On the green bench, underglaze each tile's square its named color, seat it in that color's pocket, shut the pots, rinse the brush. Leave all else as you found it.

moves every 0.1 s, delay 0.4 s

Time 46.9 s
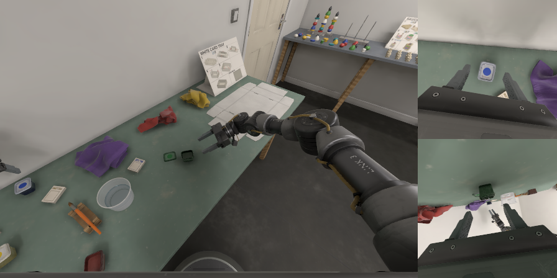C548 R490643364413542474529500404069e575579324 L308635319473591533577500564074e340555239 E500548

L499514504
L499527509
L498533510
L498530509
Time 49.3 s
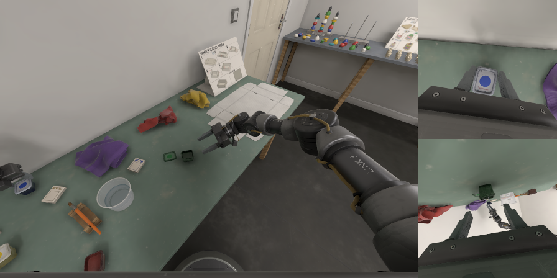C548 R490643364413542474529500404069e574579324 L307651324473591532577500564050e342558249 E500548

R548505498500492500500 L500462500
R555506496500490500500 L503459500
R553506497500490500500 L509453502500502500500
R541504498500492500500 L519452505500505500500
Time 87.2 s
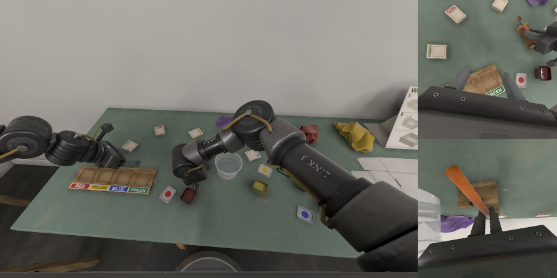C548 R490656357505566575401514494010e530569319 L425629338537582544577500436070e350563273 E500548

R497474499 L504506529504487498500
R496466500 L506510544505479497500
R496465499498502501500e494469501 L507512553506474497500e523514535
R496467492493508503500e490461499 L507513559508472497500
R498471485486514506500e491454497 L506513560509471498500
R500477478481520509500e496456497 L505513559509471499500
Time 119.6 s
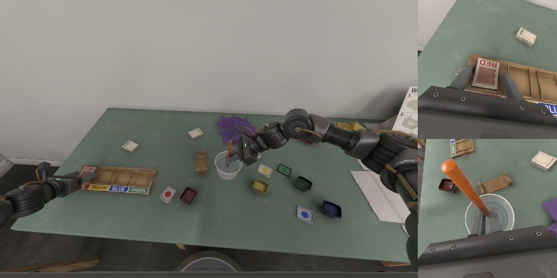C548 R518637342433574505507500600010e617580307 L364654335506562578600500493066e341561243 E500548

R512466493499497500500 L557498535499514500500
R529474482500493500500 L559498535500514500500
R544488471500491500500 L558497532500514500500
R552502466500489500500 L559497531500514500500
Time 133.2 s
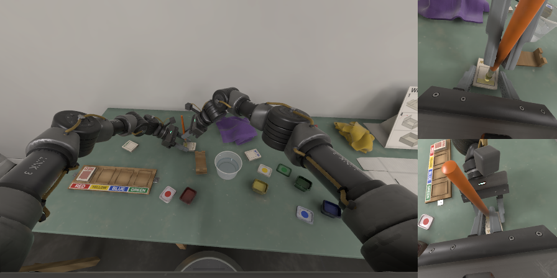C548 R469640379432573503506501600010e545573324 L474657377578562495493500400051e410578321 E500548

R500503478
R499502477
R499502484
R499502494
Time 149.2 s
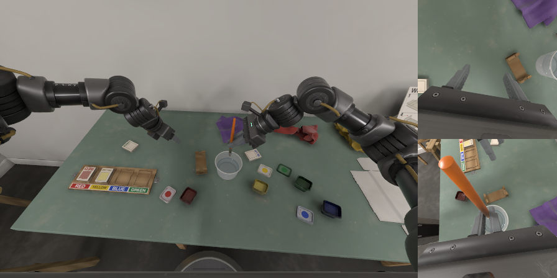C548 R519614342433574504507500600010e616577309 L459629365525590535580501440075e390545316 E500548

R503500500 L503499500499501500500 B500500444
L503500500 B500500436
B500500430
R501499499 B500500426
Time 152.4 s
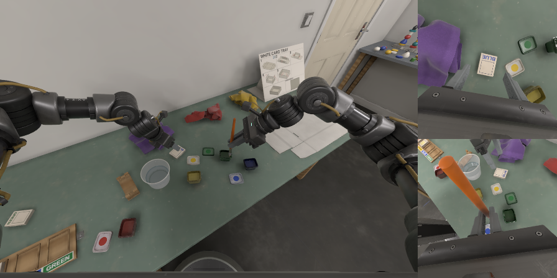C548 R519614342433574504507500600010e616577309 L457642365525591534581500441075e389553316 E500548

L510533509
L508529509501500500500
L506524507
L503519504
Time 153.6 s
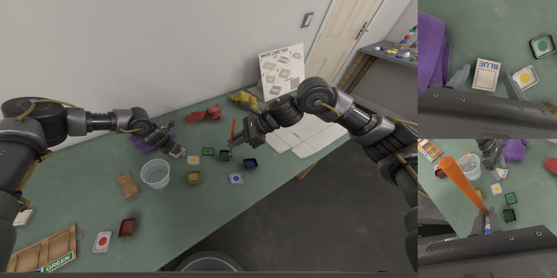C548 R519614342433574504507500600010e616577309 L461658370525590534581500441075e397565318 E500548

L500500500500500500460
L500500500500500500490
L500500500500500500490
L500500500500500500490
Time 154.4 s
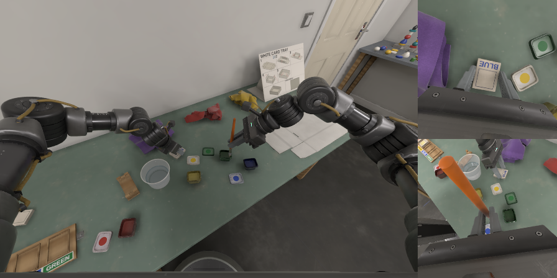C548 R519614342433574504507500600010e616577309 L461658370525590534581500441051e397565318 E500548

L500489500e499489501
L500478500
L500469500
L500466499
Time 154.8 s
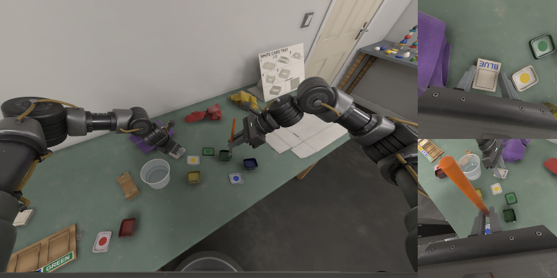C548 R519614342433574504507500600010e616577309 L461658370525590534581500441051e397565318 E500548

L500460499
L500455500
L500459500
L501468500
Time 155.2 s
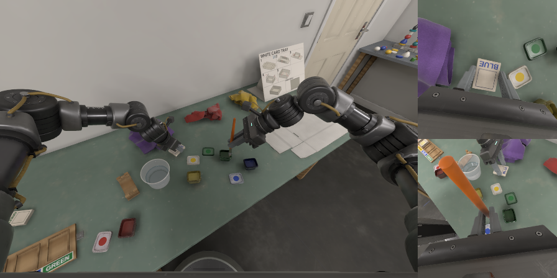C548 R519614342433574504507501600010e616577309 L461649370525590535581500441051e395557318 E500548

L500482500
L500493500
hold
hold
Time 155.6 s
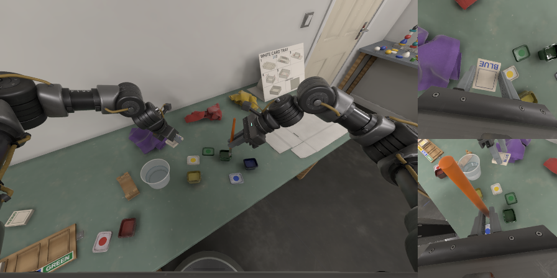C548 R519614342433574504507500600010e616577309 L461633370525590535581500441051e393547318 E500548

B499500503
B495500513
B489500528
R498499498 L497499498 B483499543
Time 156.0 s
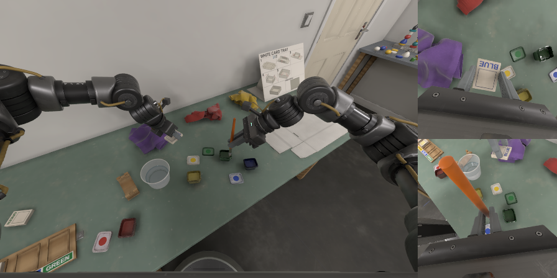C548 R519614342433574504507501600010e616577309 L461630369525591534581500441051e393546317 E500548

B479499555
R497498498 B475499564
L499499499 B472498570
R500500500 B471498574
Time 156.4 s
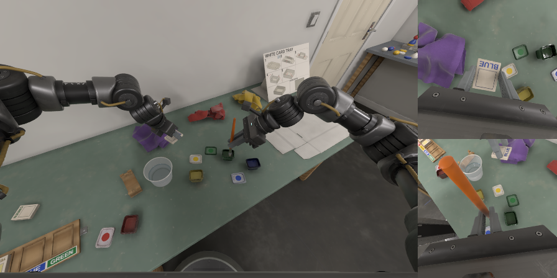C549 R518614342433574504507501600010e613577310 L461630369525591534581500441051e391546313 E500548

B471498573
B472498569
B474498564
B478499554
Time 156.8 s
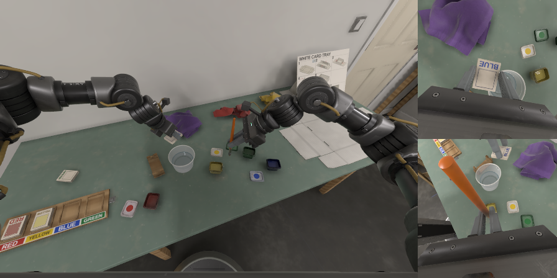C548 R518614342433574504507501600010e613577311 L461630369525591534581500441051e390546312 E500548

R502500500 B483499542
L503500501 B489499529
B494500516
R503501501 L503500502
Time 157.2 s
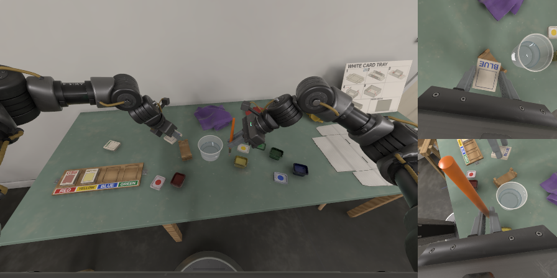C548 R518614342433574504507500600010e614577311 L461630370525590534581500441051e391546314 E500548

L502500501
hold
hold
hold
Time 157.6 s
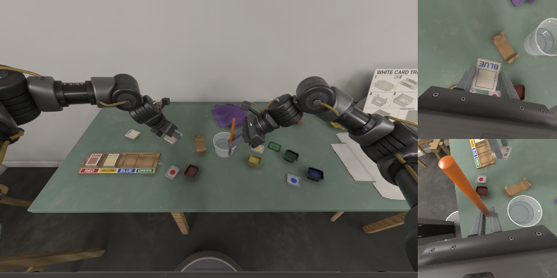C548 R519613342433574504507500600010e616577310 L461630370525590534581500441051e394546318 E500548

R514499499500506500500 L512503492500502500500
R531499499500513500500 L527508483500505500500
R550499497500520500500 L543512474500508500500
R560498496501524500500 L552514468500510500500
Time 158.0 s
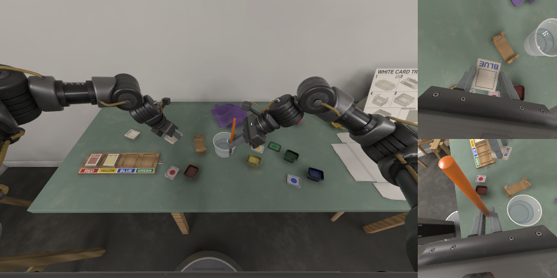C548 R519614342433574504507500600010e616577309 L461630370525591534581500441051e393546317 E500548

R564498496501527500500 L555516466500510500500
R564498496500527500500 L554517465500510500500
R565499496499527500500 L554517465500510500500e544511512
R563499496500526500500 L554516466500510500500e547511509
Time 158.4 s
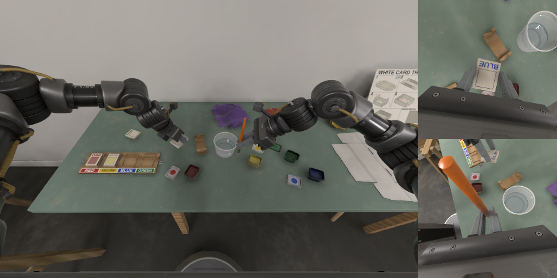C548 R533613341436574518527500596010e631577297 L473633362528591532576500435051e402549321 E500548

R555499497500523500500 L555516466500511500500e546513508
R543499497500518500500 L555517465500511499500e547517504
R524499499500510500500 L553516466500510499500e549516501
L548517469500509500500
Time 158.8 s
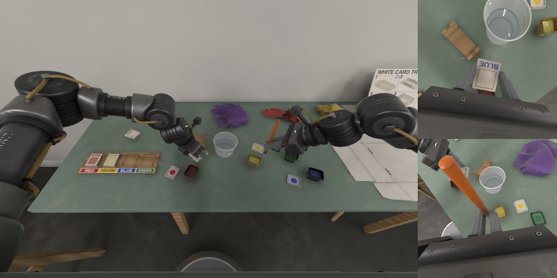C548 R559613340447574541561500579010e647572276 L496640348532591528566500425051e419555326 E500548

L532522479500506500500
L517526489500503500500
L504523497
L500516499
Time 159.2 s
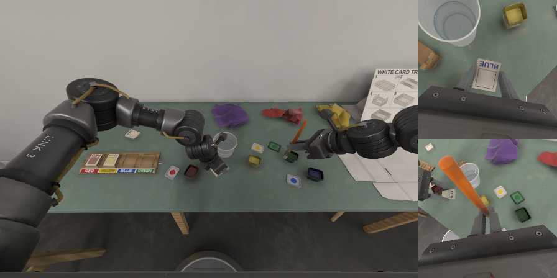C548 R574612339456574551576500564010e652569267 L518647335536591523554500416051e439561327 E500548

L499508500
L500503500500500500520
L500500500
hold
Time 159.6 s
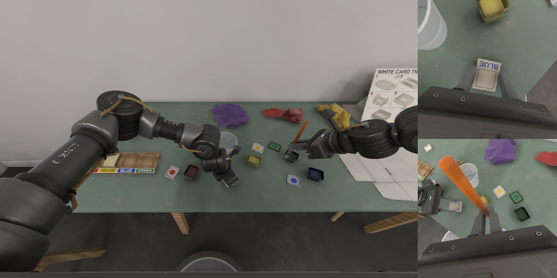C548 R574612339457574551576500565010e652569267 L525656330536591522551500414051e443568326 E500548

hold
hold
hold
hold
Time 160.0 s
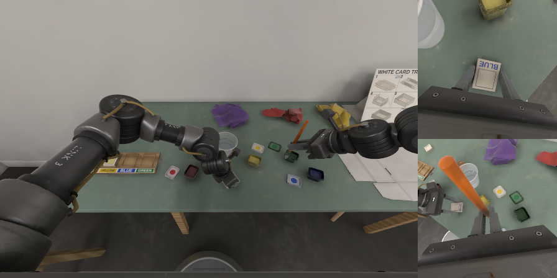C548 R574612339456574551576500565010e652569267 L525658330536591521551500414069e443569326 E500548

R511504498500497500500 L499489500
R524508496500494500500 L498478499500500499504
R538513494500492500500 L496472497502500495500
R547516493500490500500 L494473495505500491500
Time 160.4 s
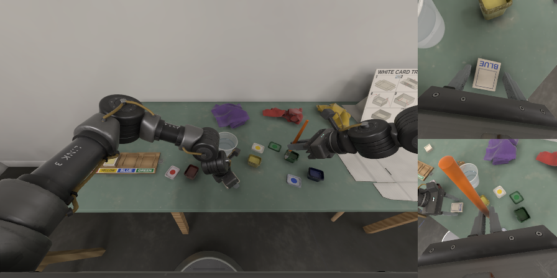C548 R574612339456574551576500565010e652569267 L525658330536591521551500414071e444569326 E500548

R551518492500488500500 L490480494509500484500
R551518493500488500500 L487487492512501478500
R551518493501488499500 L485492491513500476500e428548482
R548517493501489499500 L485492492513500478500e434551474
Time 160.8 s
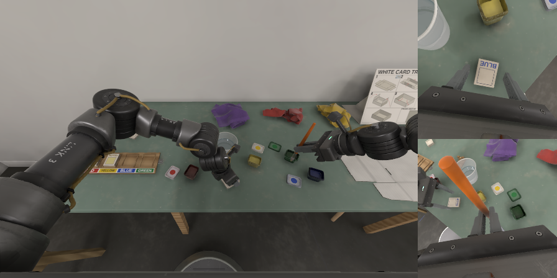C548 R585616338452574547570500571010e656565255 L523649330540589523550500414075e437564327 E500548

R542515493500490499500 L490495496509499486500e457536479
R533512495500493500500 L496498499e482518489
R519508498500496500500 L501500500
hold
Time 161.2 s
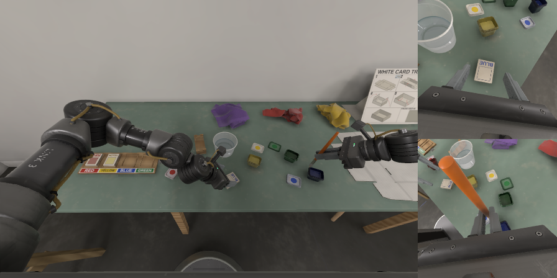C548 R606624335445574539557500582010e659561247 L519644326563569536550499413075e412579321 E500548

hold
hold
hold
hold
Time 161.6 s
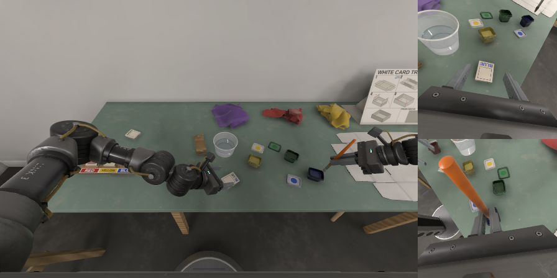C548 R617628333442574534550500587010e658561248 L517643326568562540551500414075e407583318 E500548

R501500500
hold
hold
hold
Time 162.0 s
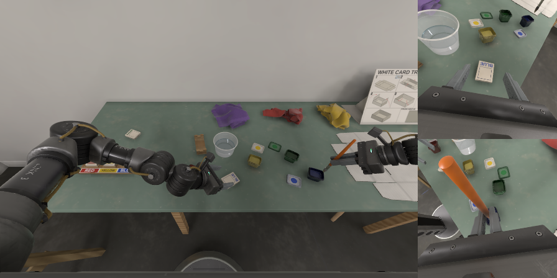C548 R617628333442574534550500587010e659561248 L517643326568561540551500414075e408584318 E500548

R495506503499499500500 L504512502
R491513506 L510524505
R492520506 L511529507
R496522503 L510525507
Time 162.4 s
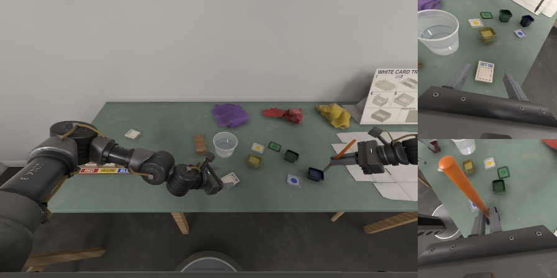C548 R617628333442574534550500587010e658561248 L517643326568561540551500414075e408584318 E500548

R499523500 L508520504
R499521499 L507515503
R500513499 L505509502
R500505500
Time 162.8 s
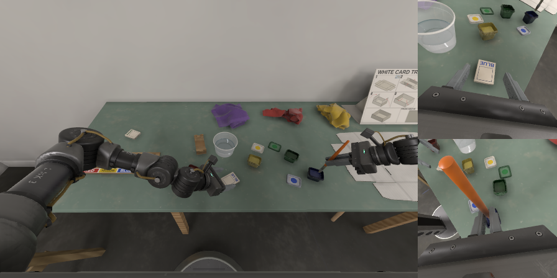C548 R614633335442574532549500587010e657565251 L520652328568561540551500414075e411591316 E500548

hold
hold
L499500499500500500460
L499500500500500500460
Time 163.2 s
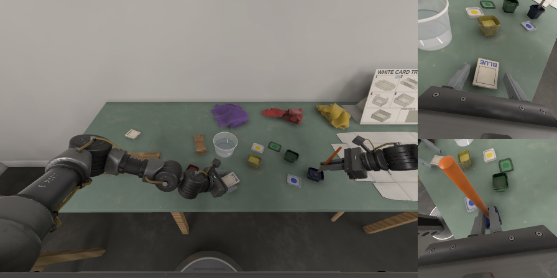C548 R614640335442574533549500587010e657568252 L523657329568561540550500414075e414594315 E500548

L500500500500500500460
hold
L500499500500500500460
L500499500500500500490
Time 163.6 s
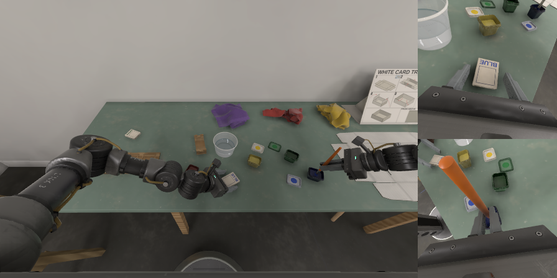C548 R614640335442574533549500587010e657568252 L523657329568561540551500414075e414594315 E500548

L500499500500500500490
L500500500500500500490
hold
hold
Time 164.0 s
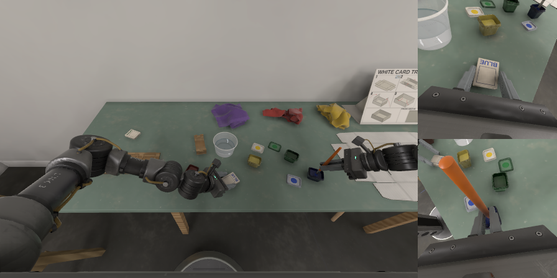C548 R614640335442574533549500587010e657568252 L523657329568561540551500414051e414594315 E500548

hold
hold
hold
hold
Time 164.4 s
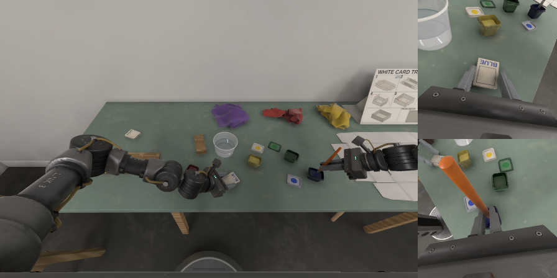C548 R614640335442574533549500587010e657568252 L523657329568562540551500414051e414594315 E500548

hold
hold
hold
hold
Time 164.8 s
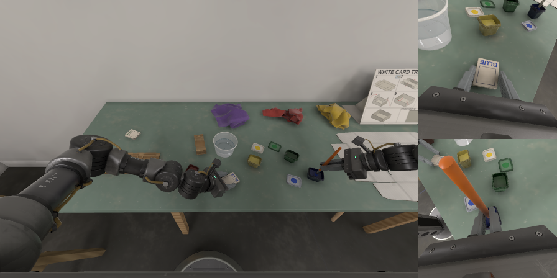C548 R614640335442574533549500587010e657568252 L523657329568562540551500414051e414594315 E500548

hold
R500488500
R499475500
R498467500
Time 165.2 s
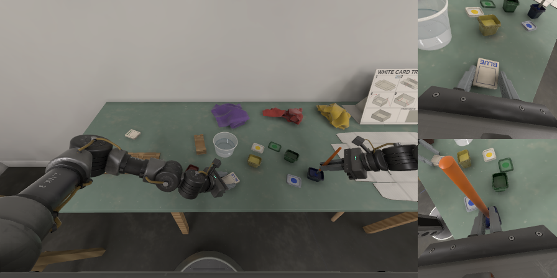C548 R614640335442574533549500587010e657568252 L523657329568562540551500414051e414594315 E500548

R492469499500498500500
R476478499500491500500
R458489499500485500500e494508522
R443497500500480501500e489515534
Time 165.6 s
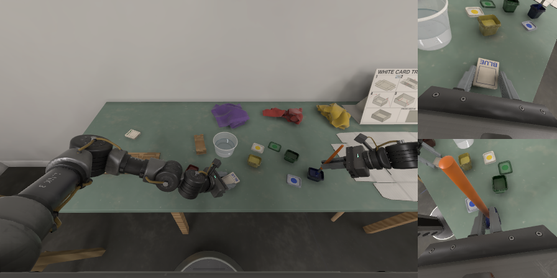C548 R614634335442574533549500587010e657565251 L523657329568562540551500414051e414594315 E500548

R437500500500478501500e485517541
R435501499499477500500
R435502498499477500500
R436501498500478500500
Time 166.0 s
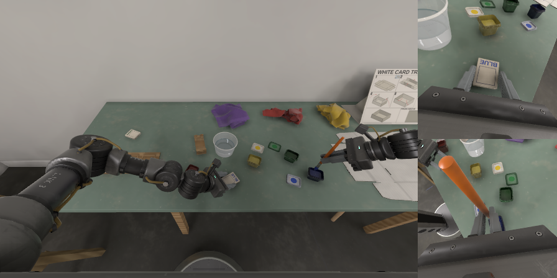C548 R602627335438574525537500593010e655567259 L523657329568562540551500414051e414594315 E500548

R436502498500477501500e468509551
R436501498500477501500e465499552
R436501498500477500500e461492552
R437501498500478500500e456489552
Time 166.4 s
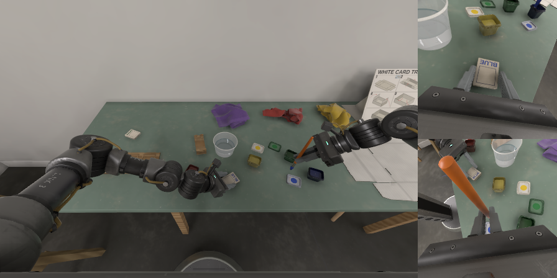C548 R576627334433574503505501600010e646574278 L523657329568562540551500414051e414594315 E500548

R439502498500479500500e452490548
R446505498500481500500
R454510496500485501500
R467517494500491501500
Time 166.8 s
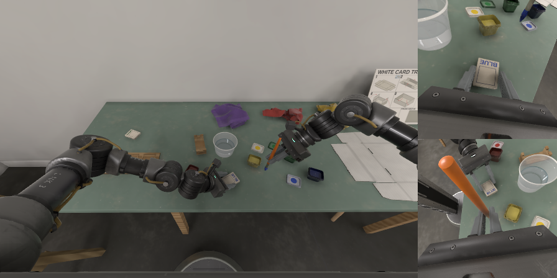C548 R550628333435574481473501596010e630573299 L523657329568562540551500414051e414594315 E500548

R479522492
R491515495
R497506497
hold
